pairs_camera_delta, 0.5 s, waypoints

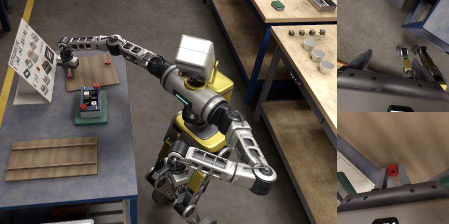R -555 -207 1988, -6 71 71, 98 19 -11, 29. L 20 284 1330, -6 71 70, -38 -67 64, 110. Base. Camera 1320, 6 -71 -71

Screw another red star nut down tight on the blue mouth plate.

R: position x=+13 y=-33 z=-54 rotation rx=+0.5 ry=-5.3 rz=-5.3 grip=-29
